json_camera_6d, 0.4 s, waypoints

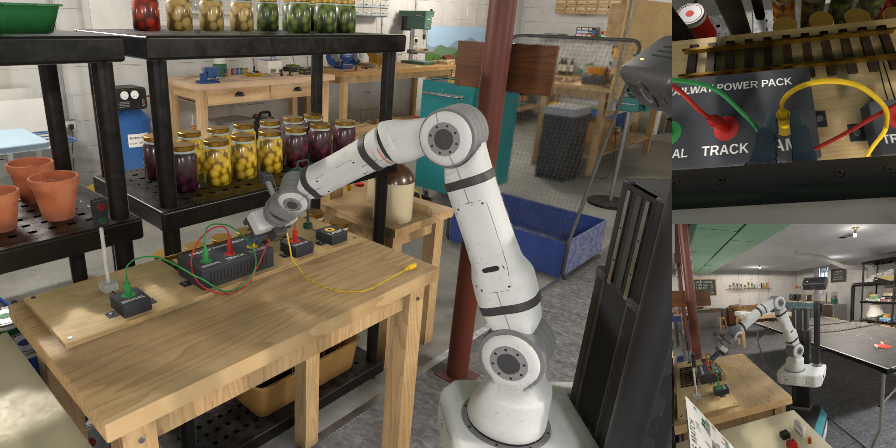R -197 37 1326, -50 47 73, 73 -23 65, 11. Base. Camera 592, 3 -93 -35
{"arm": {"position": [-0.197, 0.037, 1.326], "rotation": [-0.471, -0.853, 0.226, 0.725, -0.228, 0.650], "gripper": 0.011}, "base": [0.000, 0.000, 0.000]}

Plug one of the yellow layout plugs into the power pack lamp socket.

{"arm": {"position": [-0.196, 0.036, 1.324], "rotation": [-0.473, -0.851, 0.229, 0.725, -0.228, 0.649], "gripper": 0.022}, "base": [0.000, 0.000, 0.000]}
